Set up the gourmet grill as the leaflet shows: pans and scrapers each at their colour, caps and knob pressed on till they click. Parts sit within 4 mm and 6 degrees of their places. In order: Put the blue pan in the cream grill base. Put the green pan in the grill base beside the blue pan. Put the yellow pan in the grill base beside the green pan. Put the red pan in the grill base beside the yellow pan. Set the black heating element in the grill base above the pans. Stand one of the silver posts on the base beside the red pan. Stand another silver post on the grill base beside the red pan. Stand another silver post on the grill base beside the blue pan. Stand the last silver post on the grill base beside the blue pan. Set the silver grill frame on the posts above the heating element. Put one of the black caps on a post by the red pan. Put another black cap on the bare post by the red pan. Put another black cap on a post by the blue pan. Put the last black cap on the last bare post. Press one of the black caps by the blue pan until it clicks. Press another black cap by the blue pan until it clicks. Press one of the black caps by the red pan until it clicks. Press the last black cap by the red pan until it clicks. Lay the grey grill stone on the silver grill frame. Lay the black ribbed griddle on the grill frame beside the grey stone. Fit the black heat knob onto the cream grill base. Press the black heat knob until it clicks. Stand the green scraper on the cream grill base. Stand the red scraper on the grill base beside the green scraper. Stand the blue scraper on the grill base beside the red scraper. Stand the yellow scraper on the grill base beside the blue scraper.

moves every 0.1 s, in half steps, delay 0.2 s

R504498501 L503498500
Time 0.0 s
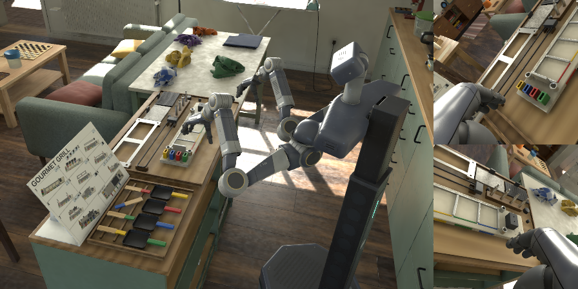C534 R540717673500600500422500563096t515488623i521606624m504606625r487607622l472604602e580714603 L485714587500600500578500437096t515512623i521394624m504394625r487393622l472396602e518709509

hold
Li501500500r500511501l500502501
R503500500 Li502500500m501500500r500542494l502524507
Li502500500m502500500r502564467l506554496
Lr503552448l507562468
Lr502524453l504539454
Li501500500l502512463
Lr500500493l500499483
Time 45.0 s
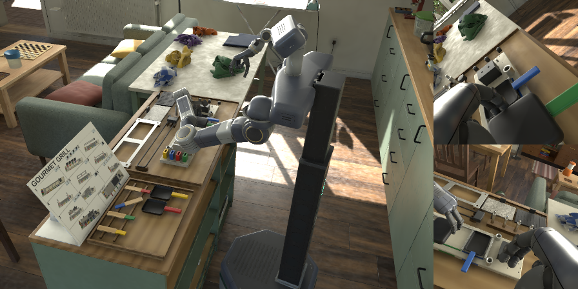C534 R529707719491593464405503530047t515515624i524577626m507578625r490540566l479539560e615708712 L476752679507600506475508403067t515495625i524412625m506413625r490457556l478458551e476712575

R475516494467506508500l500500501 L499486494505474476500
R475516494467508508500r500500501 L501486496505474476500
R475516494467508508500 L501484496506474475500
R476514492467506508500 L503486492506474475500
R476516492467506508500 L503486492505474476500
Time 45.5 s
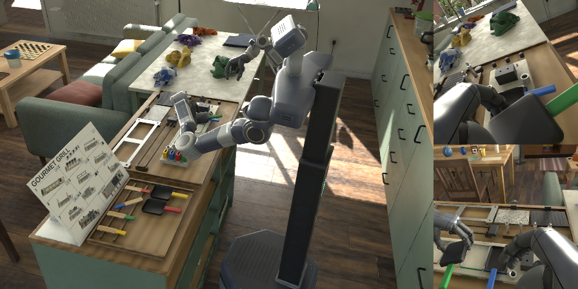C534 R520711717479572434407506536044t515517624i524576625m506577625r491541566l479539560e610719709 L477748679530594517506516401067t515495625i524412625m506413625r490457556l478458551e477718569

R476516492467508508500 L502486494505474476500
R476516492467508508500e486528482 L502486494506474475500e505514479
R474516491467506508500e486528482 L504486495506474475500
R474518491467506508500e482530480 L504486495505474476500
R475518490467506508500e482532477 L505486494505474476500t501469496m500515498
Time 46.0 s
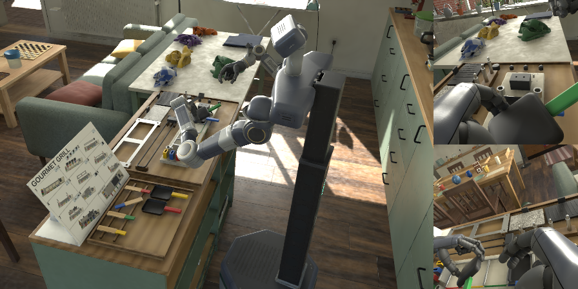C534 R513715715470546416409511539044t515517624i524576625m506577625r491541566l479539560e605727704 L478744678545584531535516407067t515495625i524412625m506413625r490457556l478458551e479722562

R475516490467508508500e482532477 L503486492505474476500
R475516490465508507500e482532474 L505486494506474475500
R475516490465506507500e482530474 L503486492506474475500
R474518488467506508500e481528472 L505486494506474475500
R474518488467508508500e482528470 L504486495505474476500
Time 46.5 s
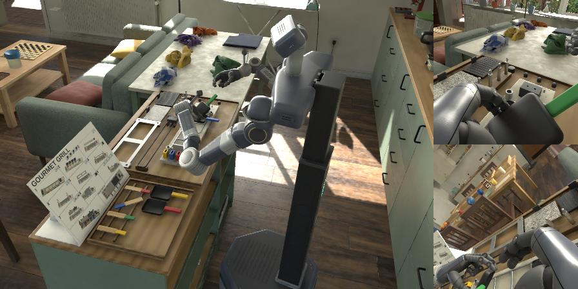C534 R506718713463517409410517540044t515517624i524576625m506577625r491541566l479539560e601735699 L479740678553572545557509419067t515495625i524412625m506413625r490457556l478458551e482727558

R474516488467508508500 L505488494505474476500
R475518490467506508500 L505488494506474475500
R475516487467506508500 L505486494508474476500
R471512479467508508500 L506486495506474477500
R466504468471506506500 L506486495505474476500
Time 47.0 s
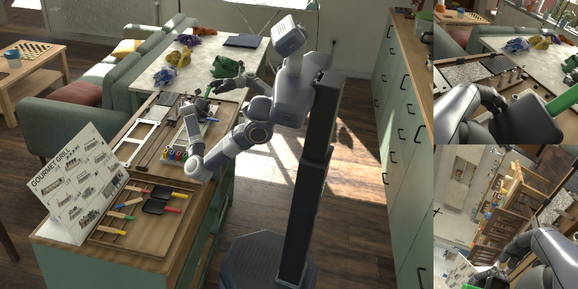C534 R498722711457484411411522539044t515517624i524576625m506577625r491541566l479539560e596743690 L480737677554556562577497436067t515495624i524412625m506413625r490457556l478458551e487733555

R467492457482504504500 L506486495505476476500
R467482449490502503500 L506488495505476476500
R474478451e498508486 L506490495504480481500
R481482462 L504492495504488488500
R491490479 L502496497502494494500
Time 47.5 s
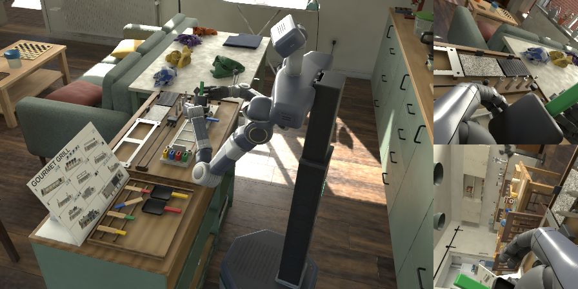C534 R488721701455462419411526537044t515517624i524576625m506577625r491541566l479539560e592749680 L481732677547540579588480457067t515495624i524412625m506413625r490457556l478458551e496741556

hold
hold
hold
R496494485499500502500t500506500i500495500m500495500 Lt503469496
R490490473
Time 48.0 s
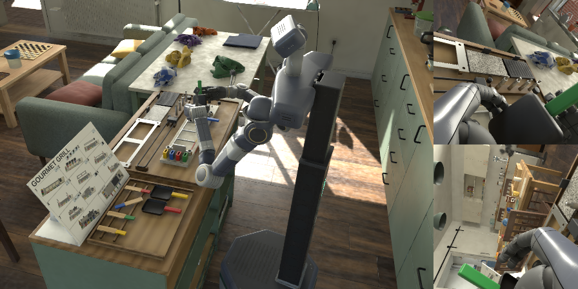C534 R486719697455462419411526537044t515517624i524576625m506577625r491541566l479539560e592749680 L481732677546537581589476461067t514495624i524412625m506413625r490457556l478458551e497742556

R486488468499500502500i500495500m500495500
R488488469t500501500i500498500
R490490473499500502500t501515497i499492499m500493498r500500498l500500498
R494490478t500502500i500497500m500497500r499500500l500500499
R497494488t501516496i499491498m499491498r499500499l500500499
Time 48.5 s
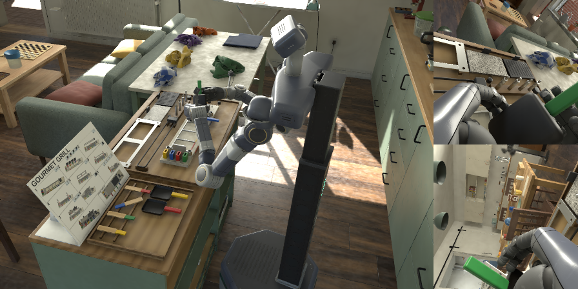C534 R482716690456461420411526537030t515525624i523569625m506570625r491541566l479539560e591751677 L481732677546537581589476461067t515495625i524412625m506413625r490457556l478458551e497742556

R499496494t499495501i501502500m500501501r500500501l500500501
hold
Rt499491502
Rt500501501i500498501m500496501
Rt500504500m500495500
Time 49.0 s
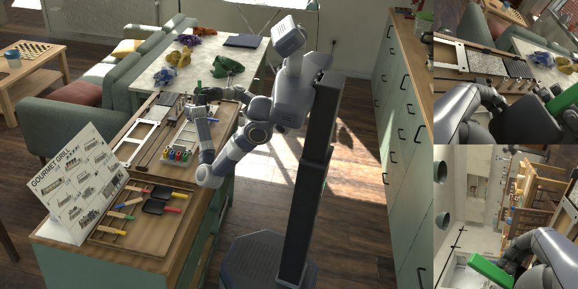C534 R482716689456460420411526537025t515528624i524567625m506567625r490541566l478539560e590751676 L481732677546537581589476461067t515495625i524412625m506413625r490457556l478458551e497742556

Rt500506500i500496500m500495500
Rt500505500i500494500m500494500
Rt500504500i500494500m500499500
Rt500504500i500494500
Rt501506498i499497499m500495498
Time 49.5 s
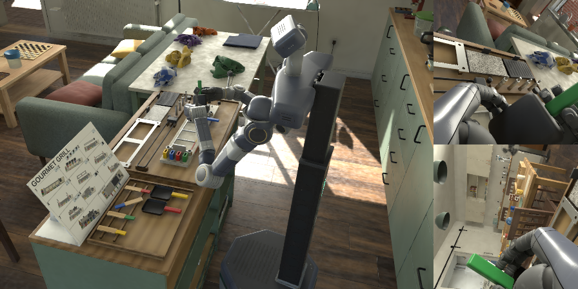C534 R482716689456460420411526537016t515531625i524562626m506562626r490541566l478539560e590751676 L481732677546537581589476461067t515495624i524413625m507413625r490457556l478458551e497742556

Rt502518494i498492497m499489496r500500497l501500498
Rt503528488i497486494m499485493
Rt503530487i498485494m499484493l501501497
Rt504530487i498484494r500500497l501500497
Rm499484493
Ri497485494r500500497l500500498
Rr500500497l500500498
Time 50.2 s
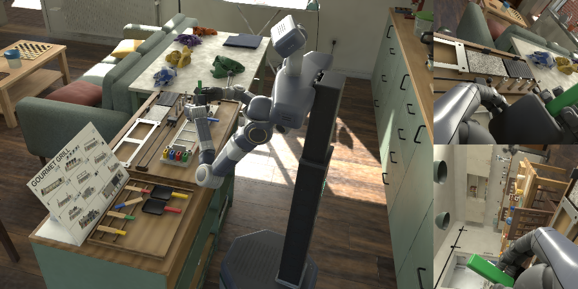C534 R482716689456460420411526537012t515534624i524560625m507561626r490541562l479539556e590751676 L481732677546537581589476461067t515495624i524413625m507413625r490457556l478458551e497742556

hold
Rr499500497l500501498 Lt503477499i498512500m500511499
Lt501492500i499504500m500504500
Lt500501500i500499500m500499500
Rr500501498l500501498 Lt500502500i501498500m500498500
Lt500502500i500496500m500496500
Lt500503500i500496500m500496500
Rt503530487r500502499l500501499 Lt500505500i500494500m500494500r500500503l501502503
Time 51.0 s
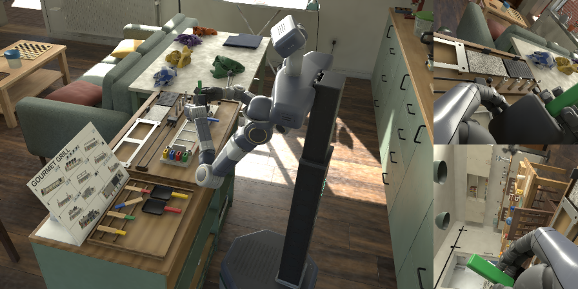C534 R482716689456460420411526537012t515534624i523561625m506561626r490541557l478541552e590751676 L481732677546537581589476461072t515498624i524411625m507411625r490457556l478458551e497742556

Lt500504500m500495500r500501504l501503504
Lt500502500r500502507l500501504
Lr500501504l500501502
Lr500500504l501502503
Lr500500502l501502503
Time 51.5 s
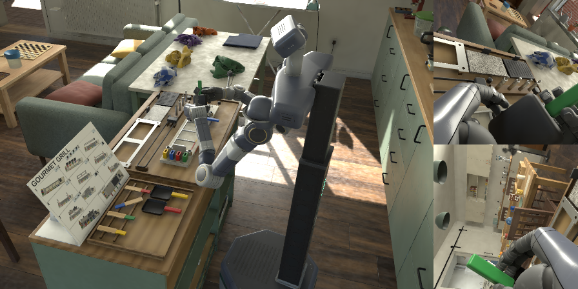C534 R482716689456460420411526537012t515534624i523560625m506561626r490543556l478542550e590751676 L481732677546537581589476461083t515503624i524404625m507404625r490459561l478460555e497742556

Lr500500502
Lr500500502
L501498496r500500502l500499501
L494490481r500501501
L484482464l500499501
L477476449498502503500e491492469
R503498500502500501500 L477476444496508509500
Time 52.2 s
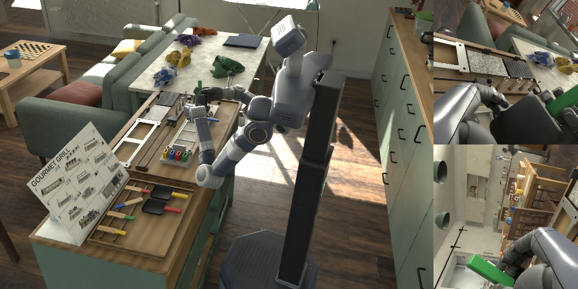C534 R482716689456460420411526537012t515534624i523560625m506561626r490543556l478542550e590751676 L479731674546537581589476461083t515503624i524404625m507404625r490460566l479461559e497742553

R507492510505498504500 L485478449491514516500
R515488521510494507500 L495482459488518521500
R513494517517488510500 L500484466485522524500
R504502505524484515500 L502486467484522525500
R500504497527484517500 L503486465484522525500
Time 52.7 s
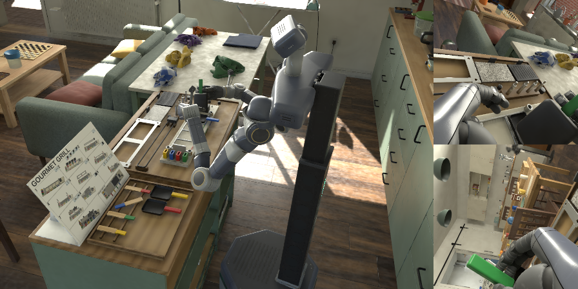C534 R483714691458463417409522536012t515534624i523560625m506561626r490543556l478542550e590750679 L475726662548547574587483454083t515503624i524404625m507404625r490460566l479461559e493738547

R501506496527482517500 L503486465484522525500
R501506496527482517500e479472546 L503486465485522524500e468462482
R501504496527482517500 L502486467485522524500
R501504496528482515500 L503486468484522525500
R501504496527484517500 L505486466487520525500
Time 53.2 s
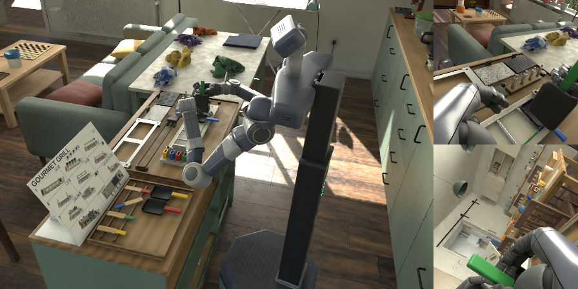C534 R484717691479482404402498521012t515534624i523560625m506561626r490543556l478542550e583742693 L475723651547570553577496437083t515503624i524404625m507404625r490460566l479461559e483727541

R502506494527484517500 L503486465487520525500
R502506494528482515500 L503486465484522525500
R502504494528482515500 L505486466484522525500
R502504494527482517500 L505486466485522524500
R502504494527482517500 L505488466485522524500
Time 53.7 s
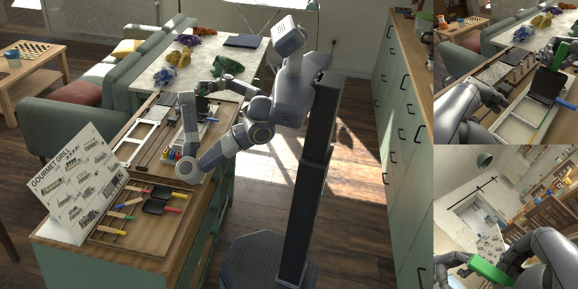C534 R485720690497507400402479501012t515534624i523561625m506561626r490543556l478542550e576735701 L475720642536587533563504422083t515503624i524404625m507404625r490460566l479461559e478718537

R500504493527482517500 L505488466485522524500
R501504491527482517500 L505488466485520524500e485462487
R503506492528482515500 L505486466485520524500
R503506492528482515500 L506488465484522525500
R503506492527484517500e480470518 L508486461485522524500
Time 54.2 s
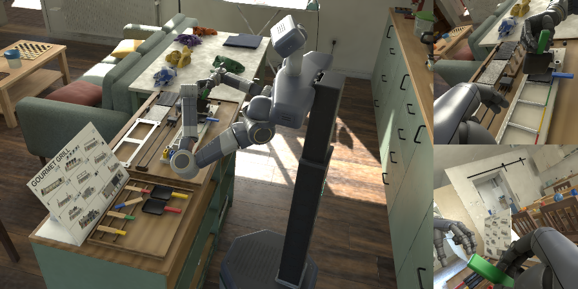C534 R485723689511533406409466478012t515534624i523561625m506561626r490543556l478542550e568728707 L475717632519597514544504411083t515503624i524404625m507404625r490460566l479461559e474709534

R501508491527484517500 L507484446488524521500
R503510492527482517500 L505480427490528517500
R504512491527482517500 L502474412495530511500
R503512490530482517500 L501472402498530503500
R503512490530482517500 L504472399499530502500e538508436
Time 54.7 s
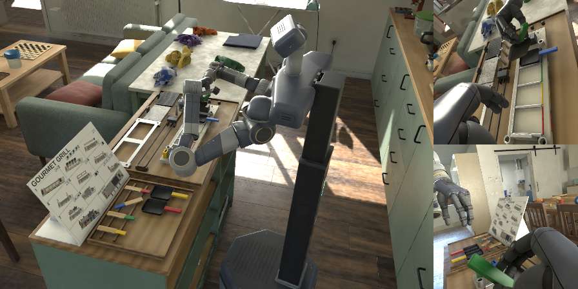C534 R486727688518558421420461453012t515534624i523560625m506561626r490543556l478542550e564721710 L476713617501600500521500402083t515503624i524404625m507404625r490460566l479461559e476704524

R504512491527482517500 L504472399500528500500e539506442
R506512492527482517500 L503472401498528499500e536502450
R504512491527482517500 L502474408498526499500e538482441
R504514491527484517500 L501478427500520497500e535468444
R506514492527484517500 L501484447500514497500e528470458
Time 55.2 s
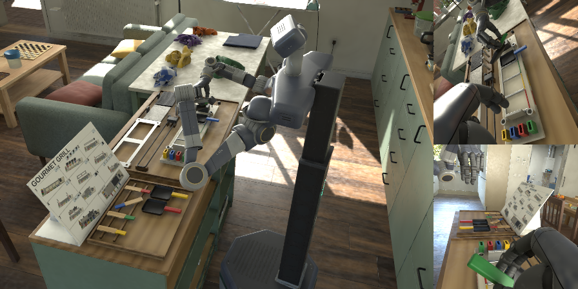C534 R486731687518580443437466431012t515534624i523560625m506561626r490543556l478542550e561717712 L476705589499600500493500400083t515503624i524404625m507404625r490460566l479461559e487704507

R506514492527482517500 L503492472498508499500e515482476
R506516492528482515500
R506514492528482515500
R506514492527482517500
R506514492527482517500e506494505
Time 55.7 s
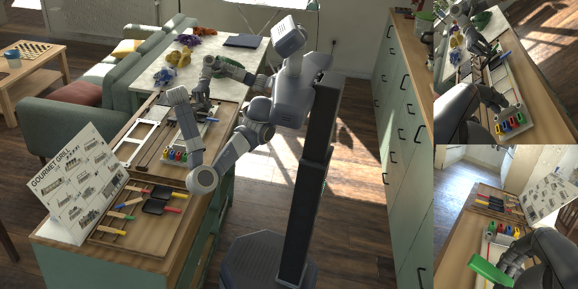C534 R487737685512594469454478414012t515534624i523560625m506561626r490543556l478542550e562716713 L476703580500600500484500401083t515503624i524404625m507404625r490460566l479461559e491700501

R507516490527484517500e509496504
R509526491527484517500e512504501
R506542492524484515500e512512497
R504562495516490509500e511522491
R504576498506496505500e513532485
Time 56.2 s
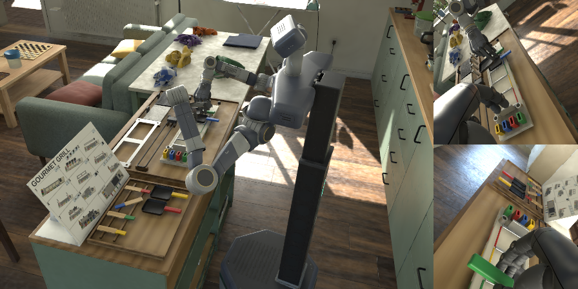C534 R488742684501600494470494405012t515534624i523560625m506561626r490543556l478542550e564716713 L476703580500600500484500401083t515503624i524404625m507404625r490460566l479461559e491700501

R503568500e512530484
R503550500e507520487
R503526500502500501500
R503508500
hold
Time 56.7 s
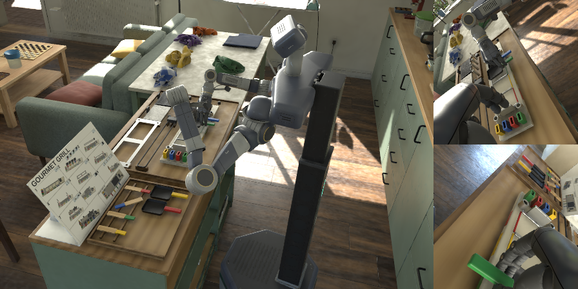C534 R488760684496600501475500403012t515534624i523560625m506561626r490543556l478542550e568723710 L476703580500600500485500401083t515503624i524404625m507404625r490460566l479461559e491700501

hold
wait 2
L502498501
hold
hold
L503500500
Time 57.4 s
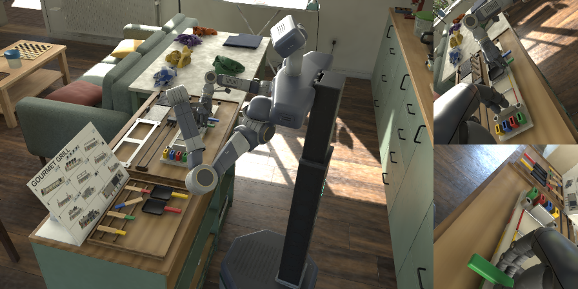C534 R488761684496600502475501403012t515534624i523560625m506561626r490543556l478542550e568723710 L476703580500600500485500401083t515503624i524404625m507404625r490460566l479461559e491700501

Rt503529487i498486495m499483492
hold
R503502500499500502500
R503510502499500504500
R503516502498500506500
R504518501
R502514501
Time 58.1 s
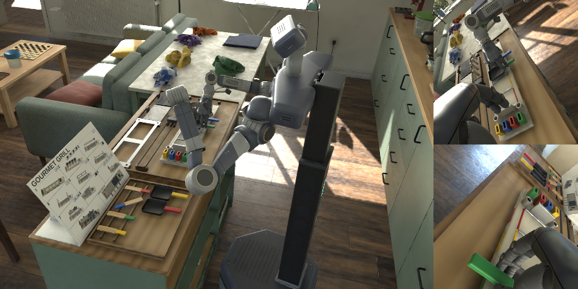C534 R488762684494600501475500403012t515534624i523561625m506561626r490543556l478542550e569724709 L476703580500600500485500401083t515503624i524404625m507404625r490460566l479461559e491700501

hold
hold
hold
Rt501515495i499492498m499491496 L501478498t500492500i500508500m500508500
R503498500t500499500i500499500m500499500 L499468494t500488500i500512500m500512500
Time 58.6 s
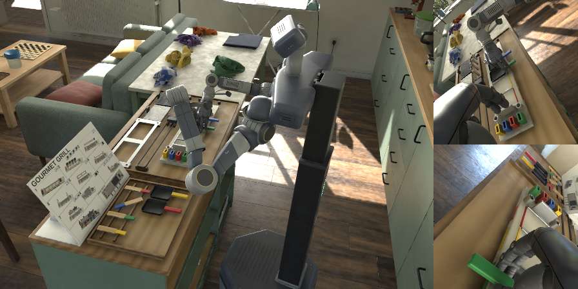C534 R488765685493600500475499403012t515534624i523561625m506561626r490543556l478542550e570726708 L476703580500600500485500401083t515503624i524404625m507404625r490460566l479461559e491700501

Rt500499500i500501500m500501500 L492508484500502500500t500488500i500512500m500512500e517488480
R503494500t500498500i500503500m500503500 L484560474t500489500i500512500m500512500e541524470
R501476498t500498500i500504500m500504500 L482584467502502501500t500490500i500505500m500505500e547558482
R504458498t500493500i500508500m500508500r500499502l500499501 L483588468502502501500t500497500i500505500m500505500e545564493
R520444507501506498500i500506500m500506500r500497503l501498505 L482590470500504500500t500498500i500503500m500503500e542560496
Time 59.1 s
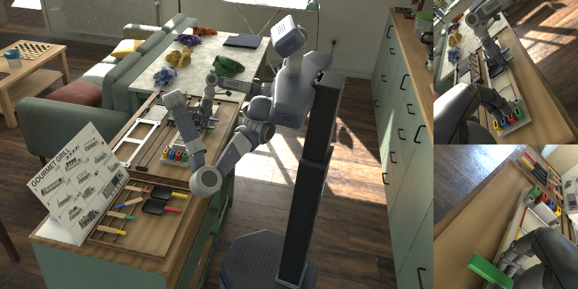C534 R488764685493600500475499403017t515531624i523563626m506563626r490543556l478542550e570726708 L473708576500600500484500401053t515488625i524420626m507419626r490460566l479461559e495700498

R540438516500512497500m500504499r500498506l500498504 L482590470i500502500m500502500e542554500
R558444525497516498500r500499504l501498506 L482588470499502502500t501489498i499506499m500506498r500499498l500500499e542550503
R574454531498522496500r500500503 L484586471499502502500t500497500i500502500m500502500r500499500l500500501e537544507
R580458533499524494500r500500502l501499504 L484588471500502500500t501488498i499506499m500506499r500500499l500500499e534540507
R578458532498522496500r500500502 L482588470500504500500t500504501i500497501m500498501r500500501l500500501e533536509
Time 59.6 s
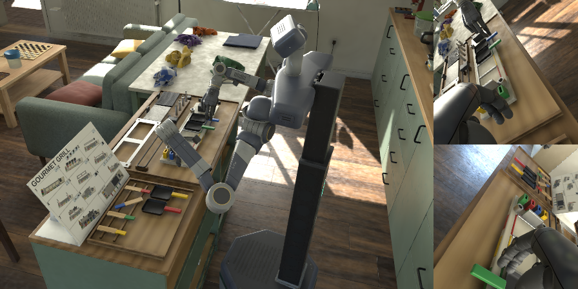C534 R500748689495600501463499407030t514524624i523569626m506570625r490540561l478539557e580723712 L467736567500600500481500402038t515479624i523426625m507426624r490459565l479461559e510719497

R578460532498522496500r500500502 L481584472i500497500e527530510
R578462532499524494500r500500502e567492496 L484580474499502502500e523526509
R574462531499522494500r500500502e572476503 L492564484e519522508
R569468528501520496500r500500502e567474499 L497544493e511516508
R550492519500514497500e547492490 L500522497e505508504
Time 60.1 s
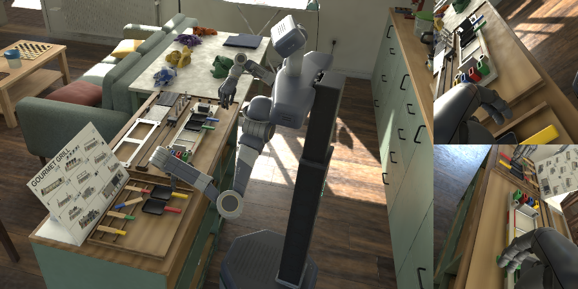C534 R521737698499600500444499417031t514524624i523569626m506570625r490540565l479539559e600722711 L462758560500600500478500402043t515483625i524424625m507424625r490459566l478461560e517727500

R529514511498508499500
R511514505
hold
hold
R501500498 L503498500
